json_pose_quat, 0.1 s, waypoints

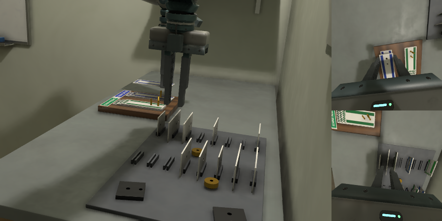R 602 -333 102, 0 2 -100, 81 -59 -2, 22. L 686 -51 77, 0 1 -100, -57 -82 0, 50. Base. Camera 292 -1109 338, 33 89 -30, 94 -33 6
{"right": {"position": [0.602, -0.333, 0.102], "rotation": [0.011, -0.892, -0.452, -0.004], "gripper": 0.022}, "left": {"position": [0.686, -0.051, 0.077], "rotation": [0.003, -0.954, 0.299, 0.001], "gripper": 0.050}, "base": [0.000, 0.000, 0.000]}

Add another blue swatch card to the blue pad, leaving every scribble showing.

{"right": {"position": [0.604, -0.334, 0.085], "rotation": [0.002, -0.889, -0.458, -0.004]}, "left": {"position": [0.686, -0.052, 0.077], "rotation": [-0.001, -0.956, 0.294, -0.002], "gripper": 0.044}, "base": [0.000, 0.001, 0.001]}
